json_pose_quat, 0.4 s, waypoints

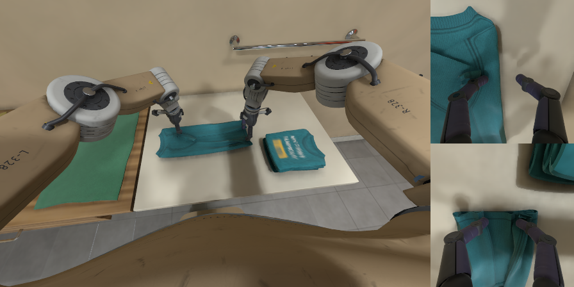R 484 -202 825, -1 0 -100, -100 -1 1, 50, tips 0 -33 146, 0 33 147. L 566 107 834, 29 0 -96, 96 0 29, 50, tips 0 33 146, 0 -34 147. Base. Head -7 57. Camera 91 -9 1379, 53 -6 -85, -12 -99 0
{"right": {"position": [0.484, -0.202, 0.825], "rotation": [0.005, 0.709, -0.705, -0.003], "gripper": 0.050, "thumb": [0.000, -0.033, 0.146], "index": [0.000, 0.033, 0.147]}, "left": {"position": [0.566, 0.107, 0.834], "rotation": [0.102, 0.700, 0.700, 0.103], "gripper": 0.050, "thumb": [0.000, 0.033, 0.146], "index": [0.000, -0.034, 0.147]}, "base": [0.000, 0.000, 0.000], "head": [-0.122, 1.002]}

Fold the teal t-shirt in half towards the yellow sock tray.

{"right": {"position": [0.480, -0.203, 0.870], "thumb": [0.000, -0.034, 0.146]}, "left": {"position": [0.538, 0.113, 0.888], "rotation": [0.063, 0.705, 0.703, 0.062], "index": [0.000, -0.033, 0.147]}}
